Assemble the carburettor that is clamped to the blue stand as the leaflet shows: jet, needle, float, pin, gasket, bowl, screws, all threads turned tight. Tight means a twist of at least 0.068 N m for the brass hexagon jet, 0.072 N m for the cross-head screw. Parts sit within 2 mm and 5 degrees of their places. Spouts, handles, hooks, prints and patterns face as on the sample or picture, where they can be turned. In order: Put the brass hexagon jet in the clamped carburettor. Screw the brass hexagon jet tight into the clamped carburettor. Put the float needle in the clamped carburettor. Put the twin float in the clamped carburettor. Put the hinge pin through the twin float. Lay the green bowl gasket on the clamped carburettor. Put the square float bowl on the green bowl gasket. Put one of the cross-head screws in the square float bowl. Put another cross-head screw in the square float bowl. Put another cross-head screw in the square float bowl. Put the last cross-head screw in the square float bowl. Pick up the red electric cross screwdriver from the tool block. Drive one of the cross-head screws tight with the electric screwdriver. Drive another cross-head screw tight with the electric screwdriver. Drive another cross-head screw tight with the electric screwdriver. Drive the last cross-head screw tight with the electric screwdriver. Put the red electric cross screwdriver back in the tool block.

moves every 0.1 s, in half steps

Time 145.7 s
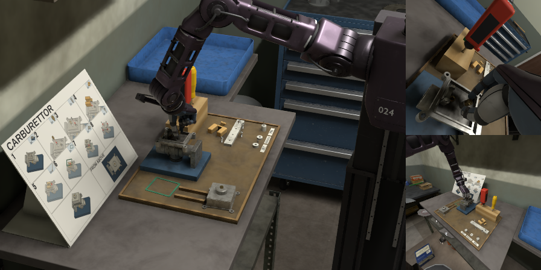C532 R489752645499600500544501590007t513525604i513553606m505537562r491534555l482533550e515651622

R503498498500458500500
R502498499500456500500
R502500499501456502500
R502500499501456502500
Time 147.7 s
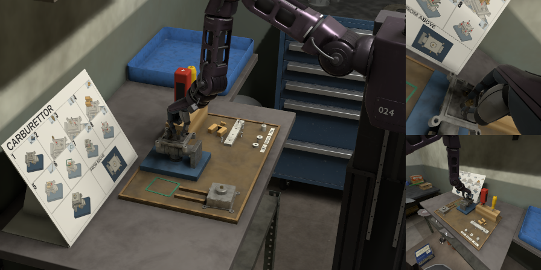C532 R489752645499600500415500553007t513525604i513553606m505537562r491534555l482533550e524644642

R502498499500456500500e526508555
R502498499500456500500e528508554
R502498499500458500500e530510553
R500500497501462502500e529512548
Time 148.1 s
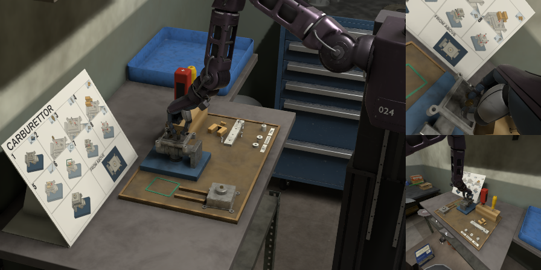C532 R489752645500600499404500526007t513525604i513553606m505537562r491534555l482533550e529645652

R500500497500474500500
hold
hold
hold
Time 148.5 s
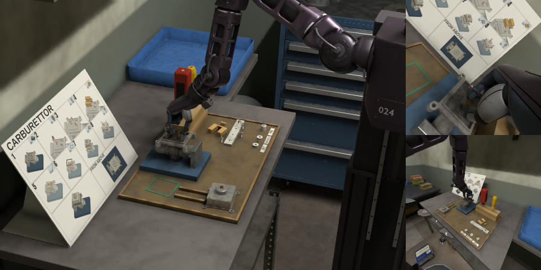C532 R489752645500600499402500518007t513525604i513553606m505537562r491534555l482533550e532646656

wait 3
R502500496
hold
hold
R500498497
hold
hold
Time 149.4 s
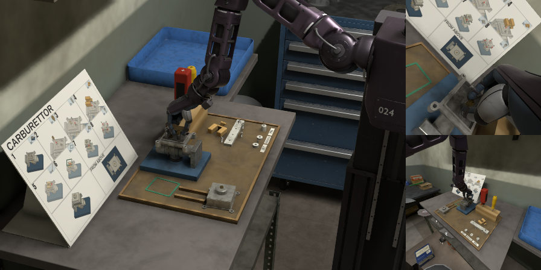C532 R489752645500600499402500519007t513525604i513553606m505537562r491534555l482533550e532646656

hold
R500498500
hold
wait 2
Rt500504500i500495500
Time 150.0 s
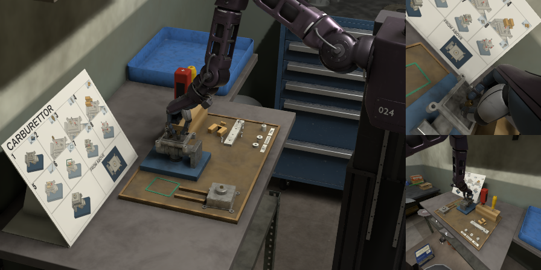C532 R489752646500600499402500519007t513525604i513553606m505537562r491534555l482533550e532646656

hold
Rt500504500i500494500
Rt500504500i501494500
Rt500501500i500496500
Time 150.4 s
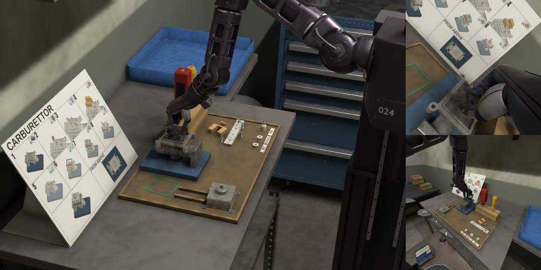C532 R489752646500600499402500519001t513529605i513548607m505537562r491534555l482533550e532646656

Rt501508497i502490496m500500499r500500499l500500499
Rt502516493i504483491m500500497r500500497l501500498
Rt502522490i504478488
Rt502521491m500500497l501500498
Ri504479490m500500497r500500498l501500498
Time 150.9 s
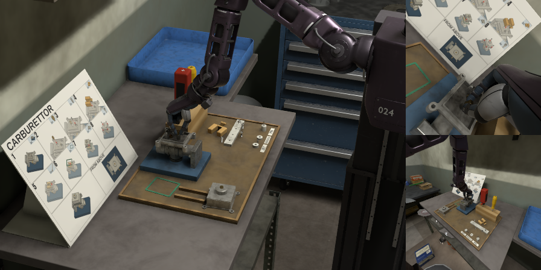C532 R489752646500600499402500519000t513530604i514546605m505537559r491534553l482533548e532646656

R502498496r500500498
Rm500500497r500500498l500500498
hold
R502498496500502500500m500500498r500500498l500500498
R502498496500514500500m500500498r500500498
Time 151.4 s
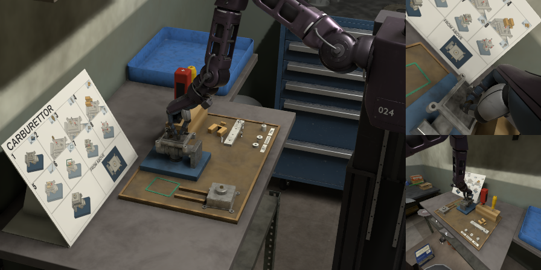C532 R489752646500600499402500519000t513531604i514547605m505537556r492534550l482533545e532646656

R502498496500526500500
R502498496500534500500
R502498496500536500500m500501498r500501499l500501499
R503498498500536500500
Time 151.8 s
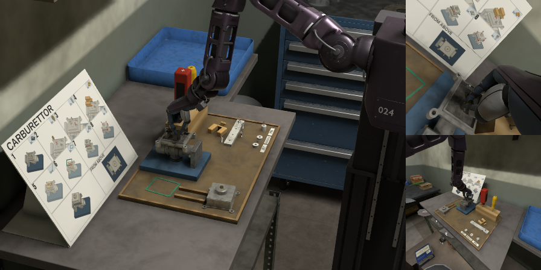C532 R489752645500600499407500538000t512531604i514546605m505537554r492534549l482533544e530646653

R503498498500538500500
R503498498500536500500
R503498498500536500500t506520492r500501499l500501499
R503498498502536499500
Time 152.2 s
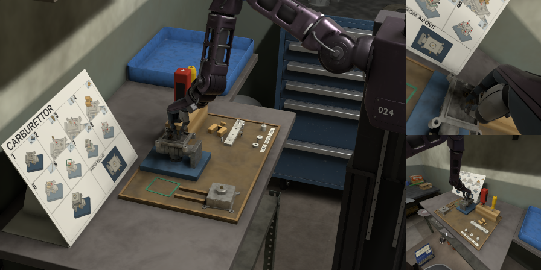C532 R489752645499600499419500559000t510531603i514546605m505538553r492535548l482534543e528647651

R503498498502538499500
R503498498500536500500
R503498498500534500500
R504498499500522500500t510519492r499501499
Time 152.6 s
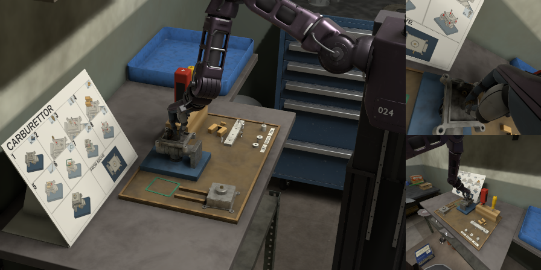C532 R488752645499600499436500577000t508532603i515546605m505538553r492535547l482535543e526648650

hold
hold
Rt512520492
hold
R504498499500508500500
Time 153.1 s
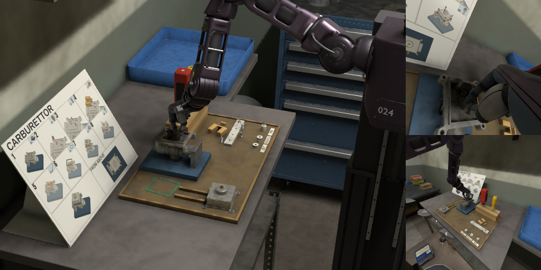C532 R488752645499600499440500580000t509531604i515546605m505538553r491536547l481535543e526649649

R504498499500520500500
R504498499500524500500
Rt503516492
Rt495511495i503479490
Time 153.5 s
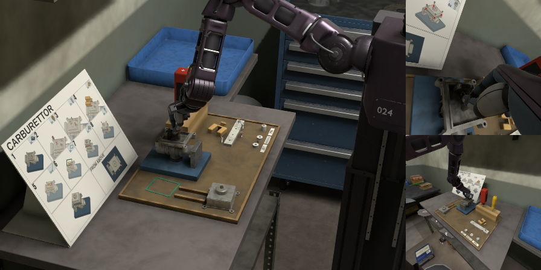C532 R488752646499600499450500586000t520540601i514544605m505538553r491536547l481535543e525650649

R508498497500500500500t495511495
hold
R504498499t496512494
R504498499i504478489
hold
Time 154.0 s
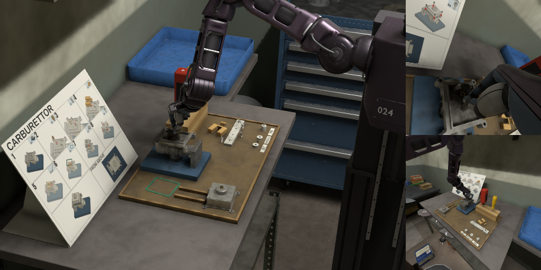C532 R488752646499600499450500586000t519540601i514544605m505538553r491536547l481535543e525650649

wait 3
Rt497509495i504482491m500500501r500500501l500500501
Rt495498499i501494497m500500503r500499503l501499503
Rt495487502i499507500m500499507r501498507l501498506
Rt495485503i499511501m500499508r500499505l500499503
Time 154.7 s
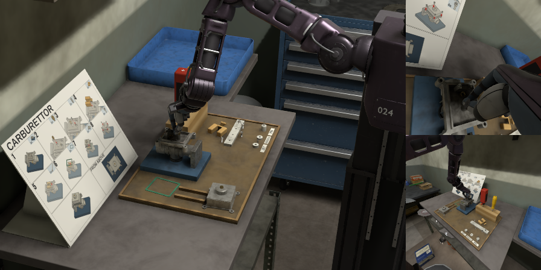C532 R488752645499600499450500586000t517534602i514547605m505537557r492534551l482534547e525650649

Rt495487503i498511501
Rt496491501i499508500m500499503r500500502l500500501
Rt498497500i499502500m500500501
Rt499500500m500500501
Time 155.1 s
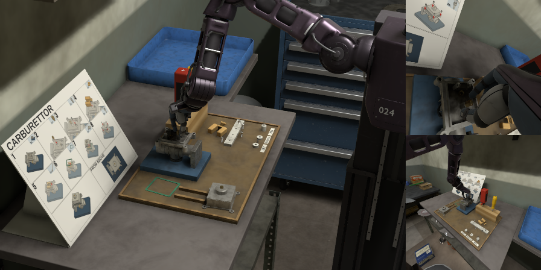C532 R489752646499600499450500586011t513523604i512556605m505536562r492534554l482533548e525650649

Rt500501500r500500502l500500501
Ri500499500l500500501
Rt500501500
hold
Rl501500501
R500498497502498499500t500499500i500498500l501499501
R502500496506484495500t501505499i501492498m500500499r500500499l501500500
